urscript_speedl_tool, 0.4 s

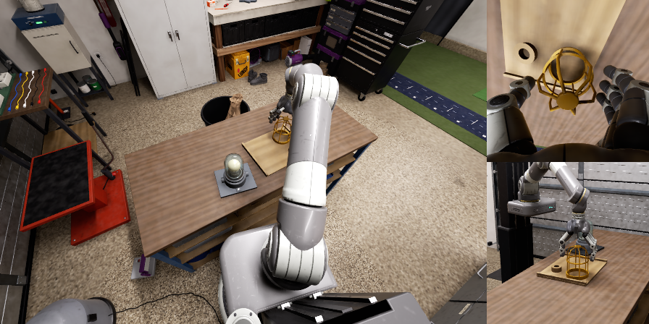R 233 717 782, 0 100 0, -70 0 72, 123, tips 0 -75 176, 30 73 178, 0 72 178, -30 73 178. Camera 839, 0 81 58, 100 0 0

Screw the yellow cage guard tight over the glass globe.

speedl(in_tool([0.001, -0.002, 0.051, 0.00, 0.00, 0.00]), a=5)
rq_move(48)
set_thumb([0.000, 0.000, 0.000])
set_index([0.000, 0.000, 0.000])
set_middle([0.000, 0.000, 0.000])
set_ring([0.000, 0.000, 0.000])
